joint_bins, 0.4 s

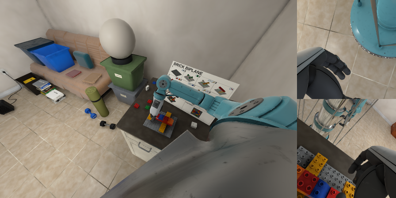R joints 18 47 -24 110 75 -96 -76, 330 -274 1007, 9 -19 -98, -34 92 -21, 28, tips 16 17 107, 16 76 108, 6 43 74. L joints -17 5 -4 29 0 -17 5, -75 280 593, -69 6 -72, -73 -3 69, 52, tips 15 -13 124, 21 -80 125, 4 -80 125. Torso joints 479. Base. Head -34 49. Camera 88 -45 1533, 54 -37 -75, -57 -82 0

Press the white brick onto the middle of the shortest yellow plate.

128 128 128 128 128 128 128 83 129 124 134 128 134 136 128 129 138 128 128 128 128 128 128 128 138 128 128 128 128 128 128 128 128 128 128 128 128 128 128 128
